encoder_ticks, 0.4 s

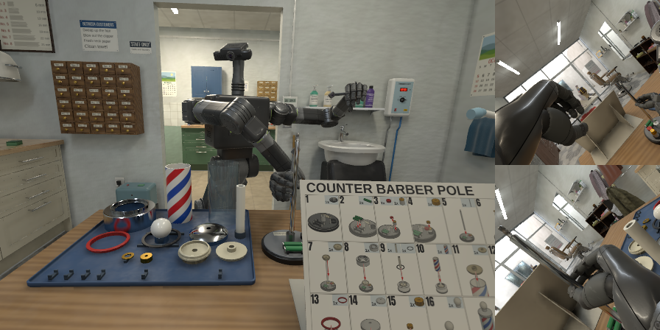R joints 93 -10 -139 76 -139 116 48, 579 -86 192, 99 -17 2, -17 -98 10, 8, tips 15 35 124, 21 59 126, 4 58 125, -12 56 122, -28 55 109. L joints 48 83 -23 113 133 -40 -40, 443 269 426, 48 -51 -71, -39 60 -69, 16, tips 15 -31 124, 21 -62 125, 4 -62 126, -12 -62 122, -28 -65 109. Torso joints 311. Base. Camera 1103 -506 397, -87 45 -22, 46 89 2
3102,1936,461,2908,468,3362,2589,8,15,35,124,21,59,126,4,58,125,-12,56,122,-28,55,109,2595,2996,1786,3329,3563,1596,1590,16,15,-31,124,21,-62,125,4,-62,126,-12,-62,122,-28,-65,109,311,0,0,2048

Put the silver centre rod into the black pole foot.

3102,1940,459,2912,467,3361,2591,0,14,58,115,20,44,120,5,51,122,-12,52,121,-28,55,109,2595,2995,1785,3328,3563,1596,1590,16,15,-31,124,21,-63,126,4,-63,126,-12,-62,122,-28,-65,109,311,0,0,2048
